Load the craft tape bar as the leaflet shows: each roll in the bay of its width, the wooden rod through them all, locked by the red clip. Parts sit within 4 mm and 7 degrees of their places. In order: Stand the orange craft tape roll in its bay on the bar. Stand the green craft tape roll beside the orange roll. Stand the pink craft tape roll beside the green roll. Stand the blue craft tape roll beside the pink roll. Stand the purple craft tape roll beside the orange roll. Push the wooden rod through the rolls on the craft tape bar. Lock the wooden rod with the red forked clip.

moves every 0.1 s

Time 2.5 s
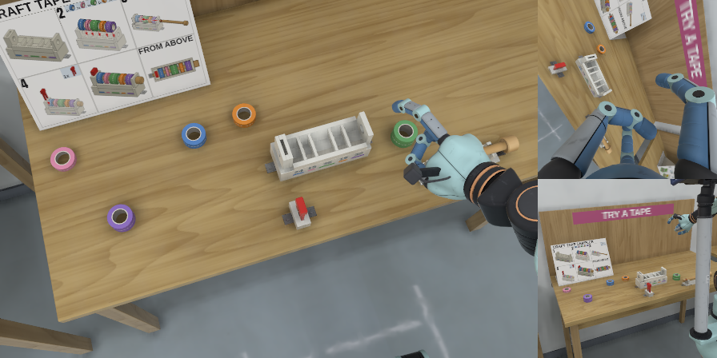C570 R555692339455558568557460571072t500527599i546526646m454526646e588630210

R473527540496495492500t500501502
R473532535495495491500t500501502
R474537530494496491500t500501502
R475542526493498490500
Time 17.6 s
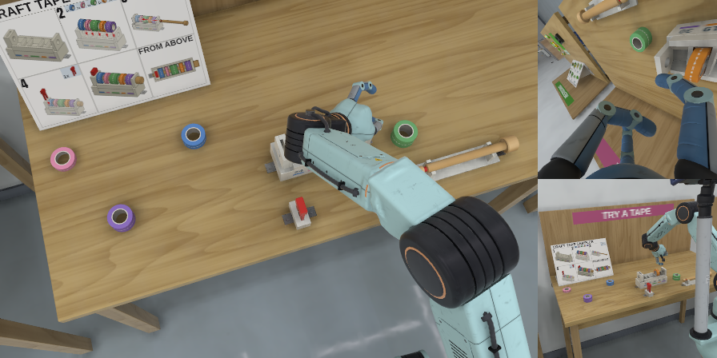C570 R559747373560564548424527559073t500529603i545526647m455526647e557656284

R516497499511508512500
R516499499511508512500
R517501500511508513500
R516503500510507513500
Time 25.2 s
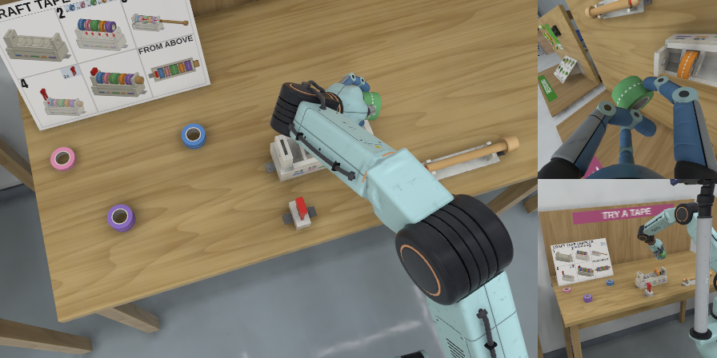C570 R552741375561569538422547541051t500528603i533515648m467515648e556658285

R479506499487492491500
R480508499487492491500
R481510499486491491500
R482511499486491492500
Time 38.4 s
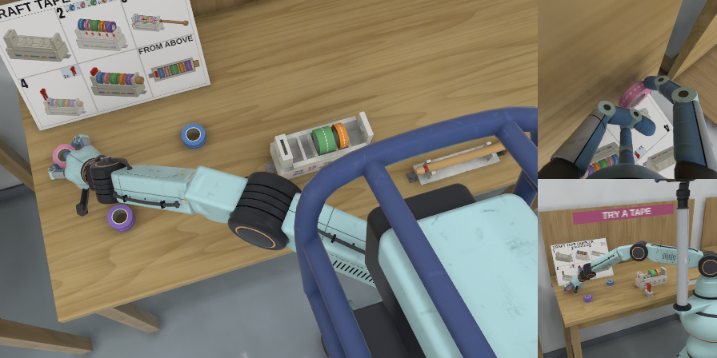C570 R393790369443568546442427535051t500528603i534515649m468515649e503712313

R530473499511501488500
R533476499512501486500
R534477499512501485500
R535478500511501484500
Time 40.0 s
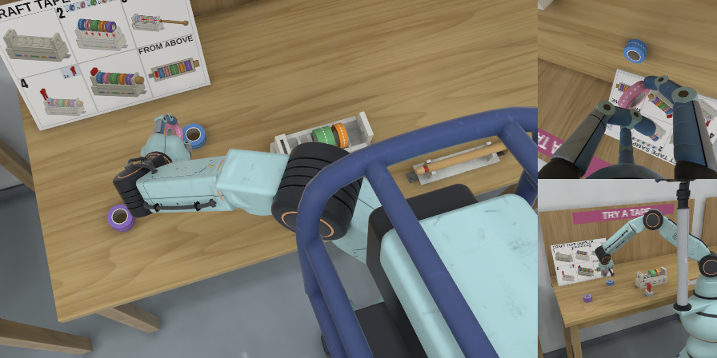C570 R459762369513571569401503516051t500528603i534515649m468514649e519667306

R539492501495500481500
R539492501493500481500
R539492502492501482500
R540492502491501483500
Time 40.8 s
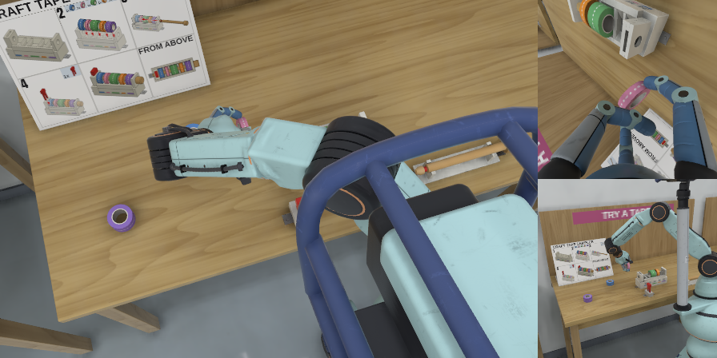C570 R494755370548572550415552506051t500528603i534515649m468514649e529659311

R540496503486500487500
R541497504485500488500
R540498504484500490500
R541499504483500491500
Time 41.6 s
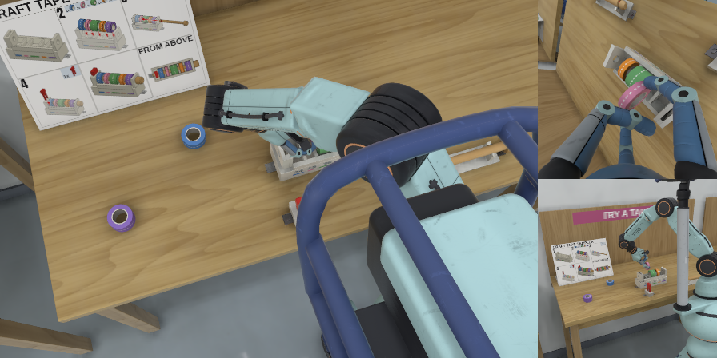C570 R526757372565574520429568479051t500528603i534515649m468514649e540655320

hold
R500500500500500500500
hold
R499501501
R499506501
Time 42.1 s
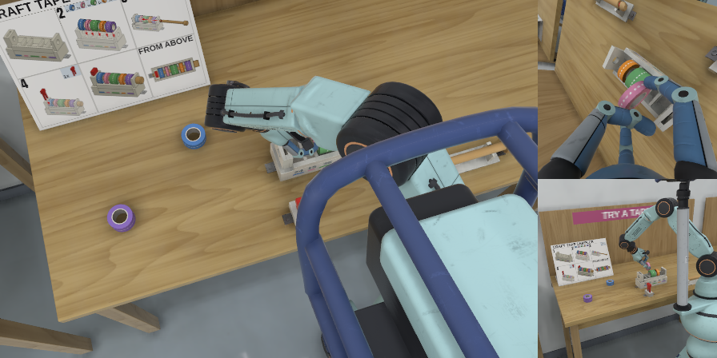C570 R526758372565574520429568479051t500528603i534515649m468514649e540655320

R499512500
R498516500
R498517500
R499517500
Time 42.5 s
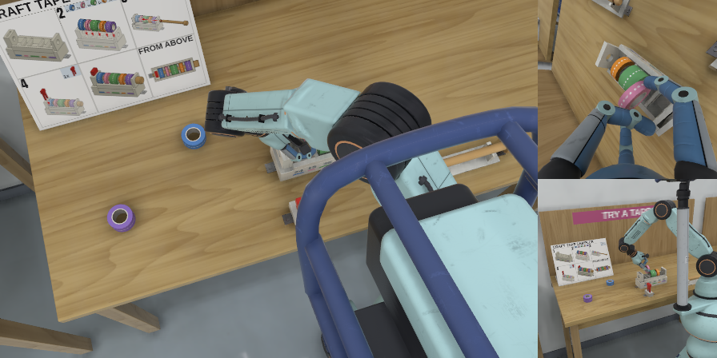C570 R526764372565574520429568479051t500528603i534515649m468514649e538659322

R500517500
R500516500
R500515499
R500511500
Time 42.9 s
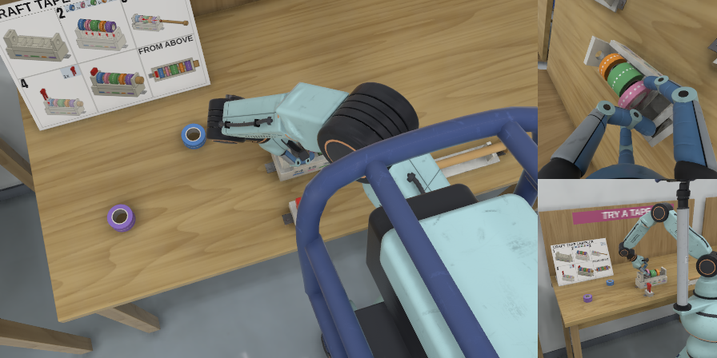C570 R525771372565574520429568479051t500528603i534515649m468514649e535662324

R500509500
R500506500
R500504500500499500500t500501501
Rt500502503
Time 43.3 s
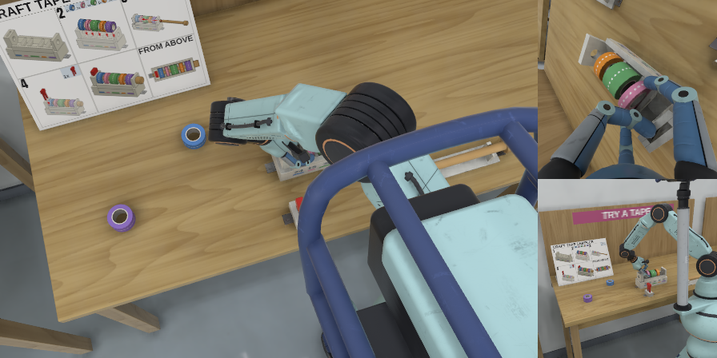C570 R526773372564574520429567479050t500527601i534515649m468514649e535663325

Rt500503502
Ri510506500m490506500
Rt500501502i518510500m482510500
Rt500500504i520511500m480511500
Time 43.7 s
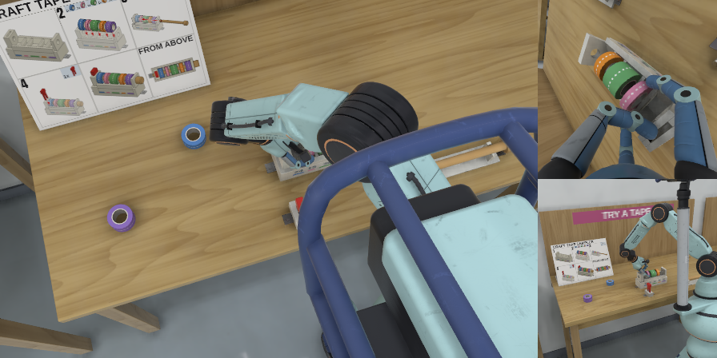C570 R526773372563575520428566479062t500529600i540519649m462518649e535663325

Rt500498507i514507499m485508499
Rt500498510i501500500m498501500
Rt500497508i494497500m504498500
Rt500497506m506497500
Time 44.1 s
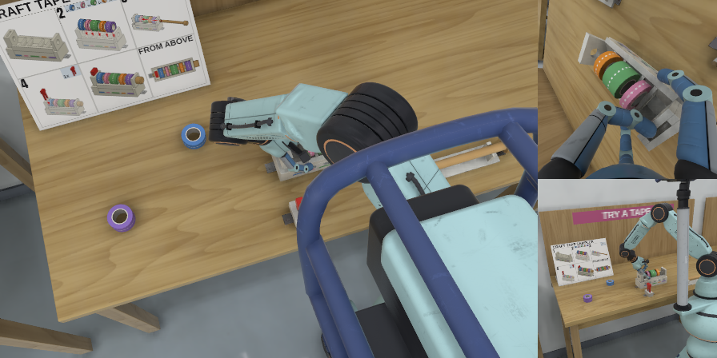C570 R525773372563575520428566478077t500528602i550524649m451524649e535663325

Rt500496504m504498500
Rt500497502i498499500
Rt500497497
R501501500t500498496
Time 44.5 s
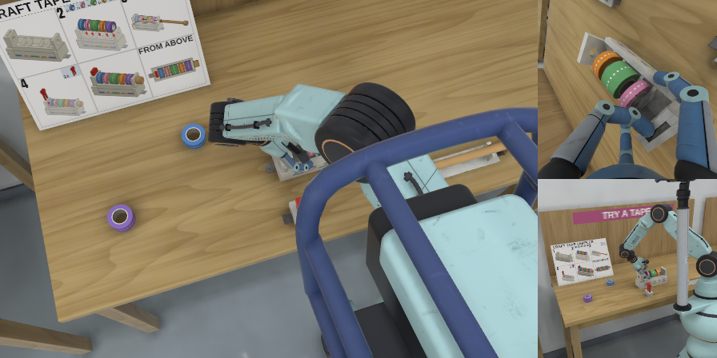C570 R525773372564574520429567479069t500525601i546522649m454522649e535663325

Rt500499494
Rt500503498i499501499m500501499
R500498500t500504502i499503499m500503499
R500487500t500504504i500503498m500503498
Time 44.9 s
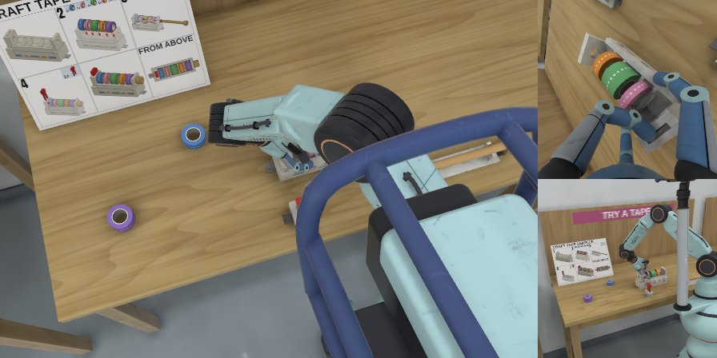C570 R526773372564574520429568479069t500526597i545523648m455523648e534664325

R500475500t500502505i500503499
R500467500m500502499
R500463500
R500462500
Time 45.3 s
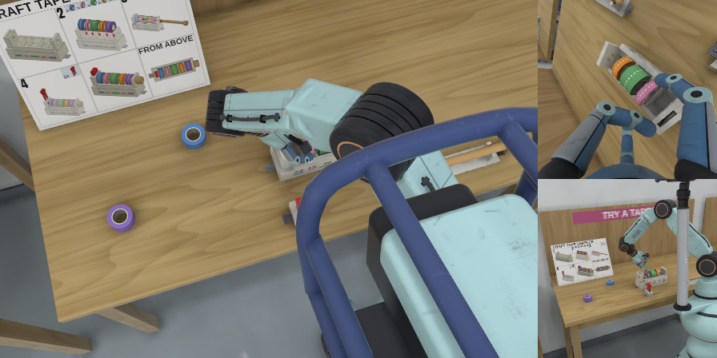C570 R526760372564574521429567479072t500528602i545526647m455526647e539656321

R500466500
R500479500
R500493500
hold
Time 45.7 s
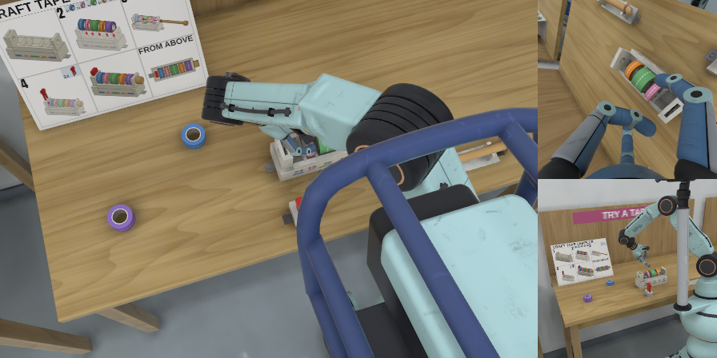C570 R526750372564574521429567479072t500528602i545526647m455526647e543652318

hold
hold
B500497500
B500491500
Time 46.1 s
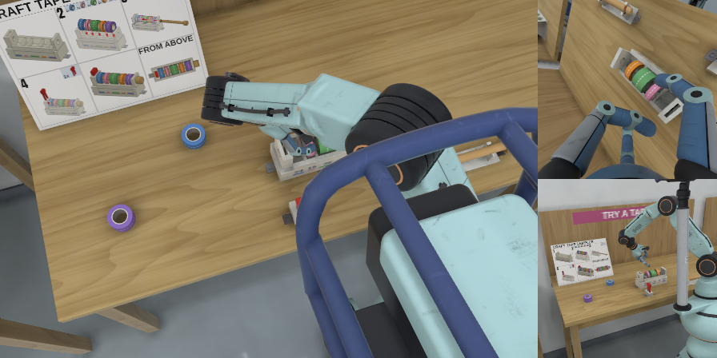C570 R526750372564574521429568479072t500528602i545526647m455526647e543653318

R501500500 B500484500
B500478500
B500472500
B500469500
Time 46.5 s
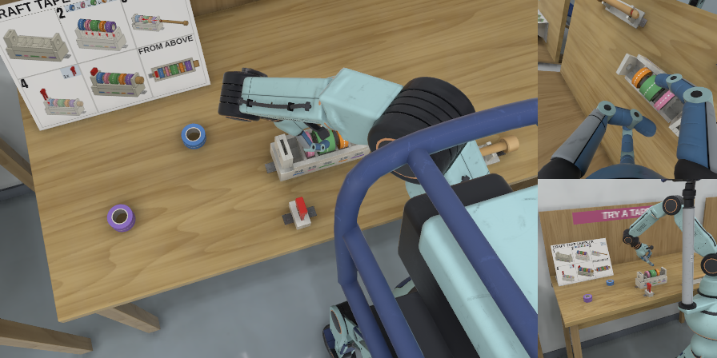C570 R534750375565574521430568479072t500528602i545526647m455526647e552653321

B500467500
B500466500
B500466500
B500467500
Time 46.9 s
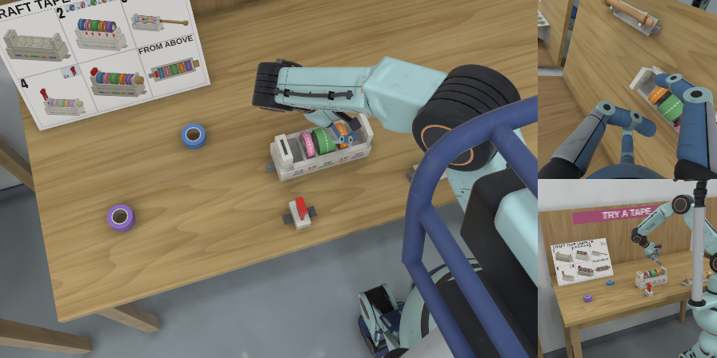C570 R549750379564574520429568479072t500528602i545526647m455526647e566653325

B500470500
B500475500
B500480500
B500486500
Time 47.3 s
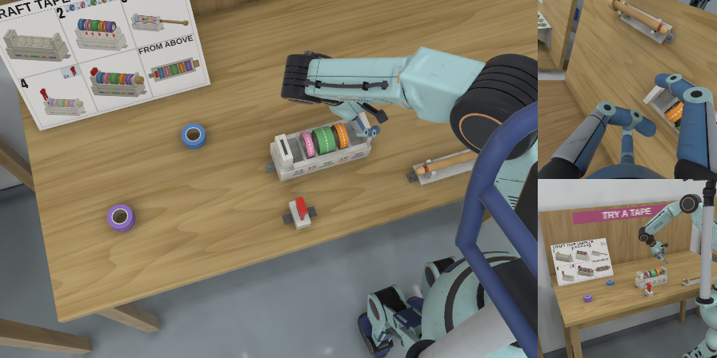C570 R560750382564574520429567479072t500528602i545526647m455526647e577653328

B500492500
hold
hold
hold
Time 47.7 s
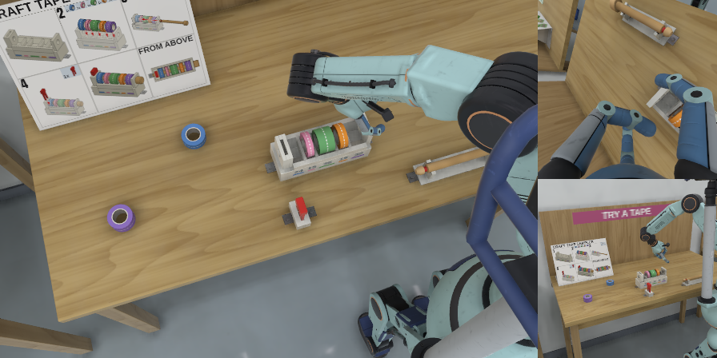C570 R562750383564574520429568479072t500528602i545526647m455526647e579653329

hold
hold
R487499498507502502500
R474499495515503505500
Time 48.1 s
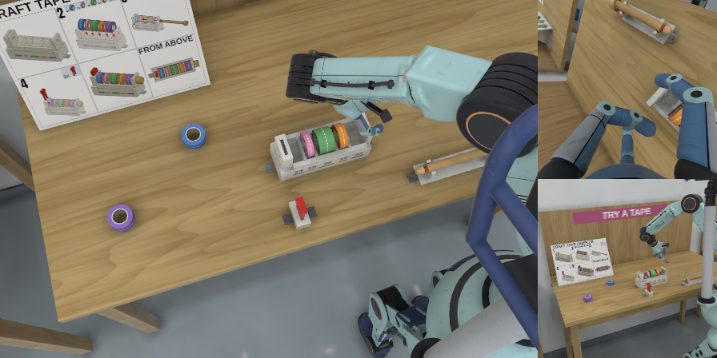C570 R560750382564574523428568482072t500528602i545526647m455526647e578653328

R469499494518503506500
R470498495517504507500
R471499496516504509500
R471500496516503510500
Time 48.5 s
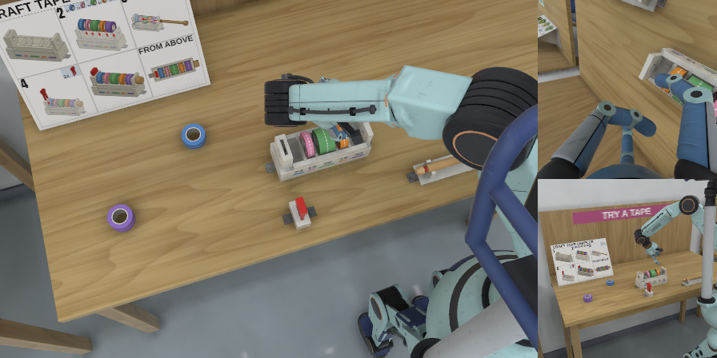C570 R546749381558572538421561504072t500528602i545526647m455526647e573654324

R471501495515503510500
R471501495515503511500
R471501496514503512500
R472501496513502513500
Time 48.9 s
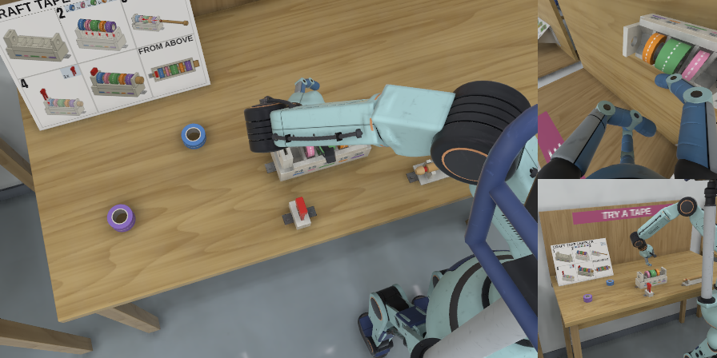C570 R533750379549570552413545520072t500528602i545526647m455526647e569655320

R473502497513502514500
R473503497512502514500
R472503497511502515500
R472502497510502516500
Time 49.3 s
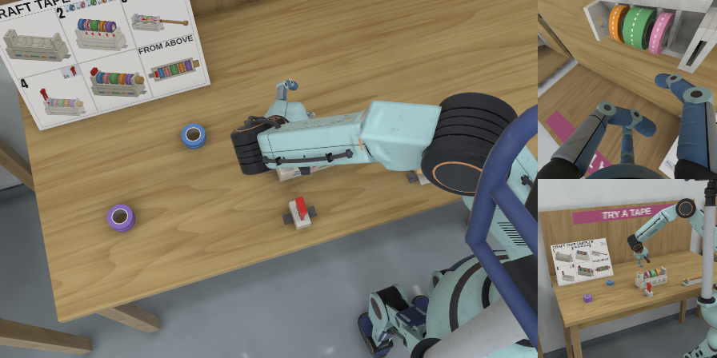C570 R520751378536569563407521530072t500528602i545526647m455526647e565657317

R473503497509502516500
R473504497508502517500
R472505498507502518500
R472506498506501518500
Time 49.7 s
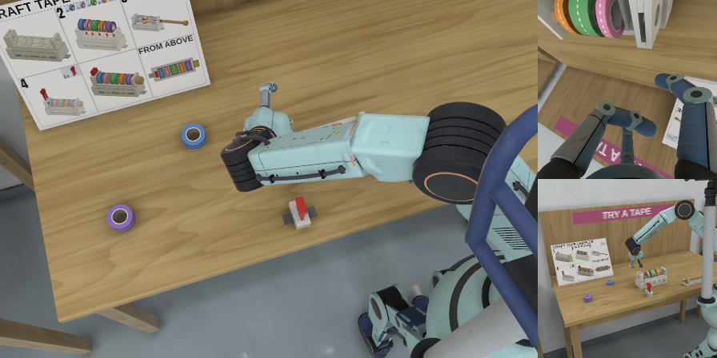C570 R508752377521567571406493534072t500528602i545526647m455526647e562658315

R473507498505501518500
R473509498505501518500
R473510499504501518500
R474512499502501519500
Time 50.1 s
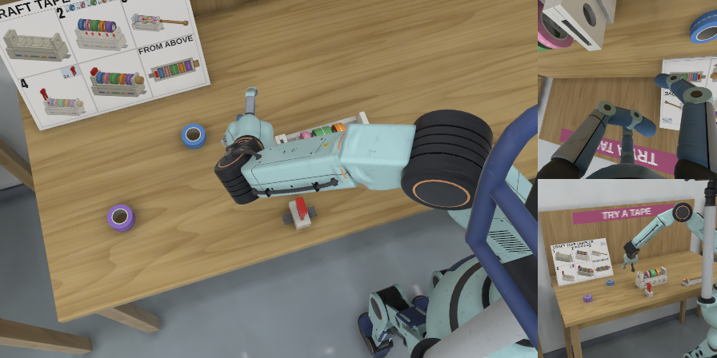C570 R495756377505565576413466535072t500528602i545526647m455526647e559661314

R476514499501501519500
R477515499500501519500
R477518499499501519500
R478519499498500519500
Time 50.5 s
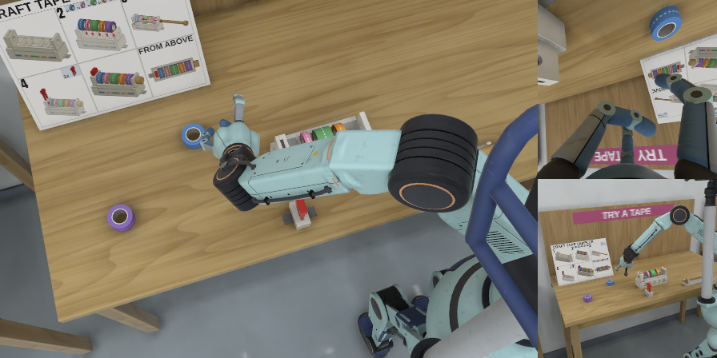C570 R484763376488564576427443537072t500528602i545526647m455526647e556665314

R480521499497500519500
R481522500496500519500
R482522500495500518500
R482522500494500518500
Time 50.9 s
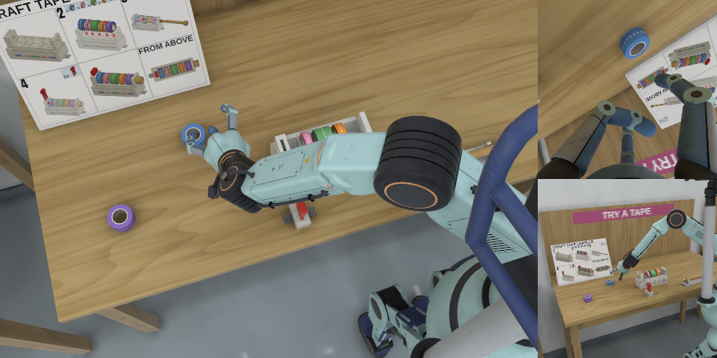C570 R475772376471562573445427541072t500528602i545526647m455526647e552671317

R483523500493500518500
R484523502493500517500
R487525504494500512500
R490526505496500508500
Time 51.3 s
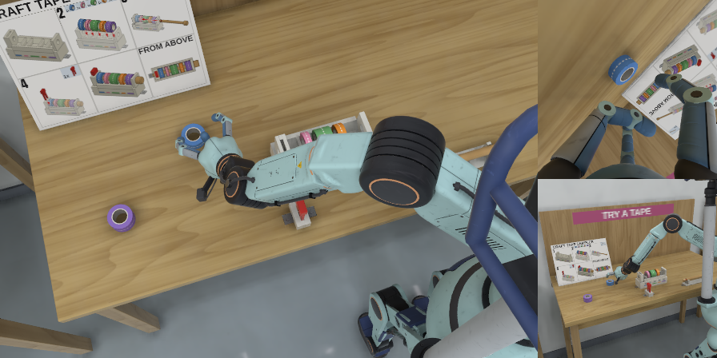C570 R467782377458561567464421549072t500528602i545526647m455526647e549678320

R494516503
hold
hold
hold
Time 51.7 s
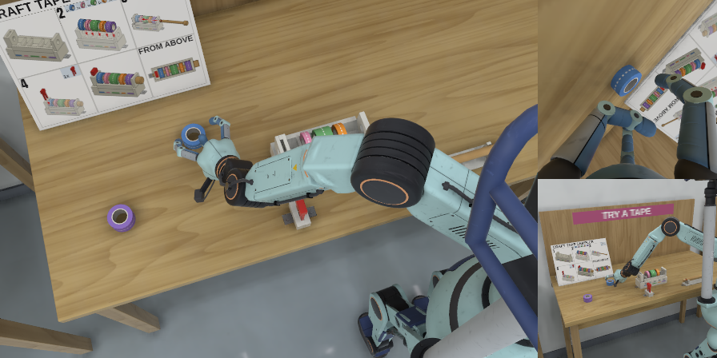C570 R466786377456560566466420550072t500528602i545526647m455526647e548681321

R496510506
R492520511
R493523509
R495518505
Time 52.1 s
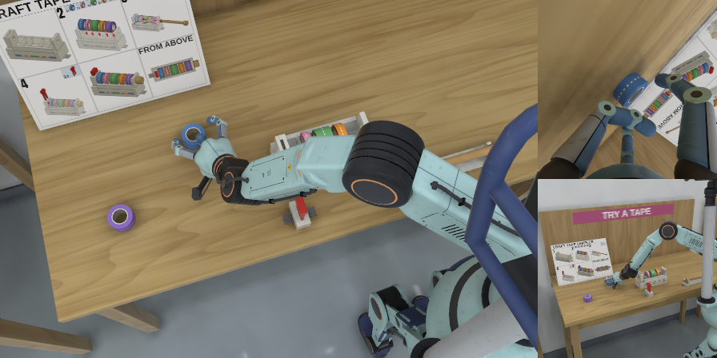C570 R463793380456560566466420550072t500528602i545526647m455526647e545688323

R498511502
R500504501
hold
hold
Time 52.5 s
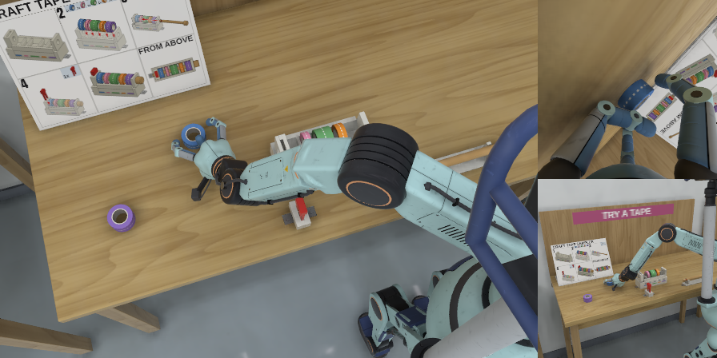C570 R463796381455560566466420550072t500528602i545526647m455526647e544691324

Ri491495499m509494499
Ri484491500m516491500
Ri484491500m515491500
Rm511494500
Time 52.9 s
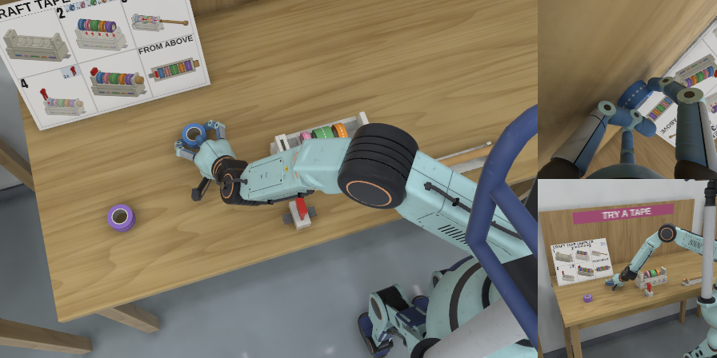C570 R463796381455560566466420550055t500528602i534519647m466520647e544691324

Ri490495499m509495499
Ri488494497m513494498
hold
Rm512495498
